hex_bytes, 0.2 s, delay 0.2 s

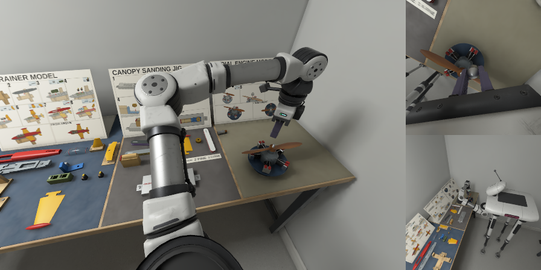R 252 351 396, -1 100 2, 54 -1 84, 24. Base. Head -11 43. Camera 497, 0 68 73, 100 0 0

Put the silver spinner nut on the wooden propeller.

7C878B8337F681279FFFF800800800800800
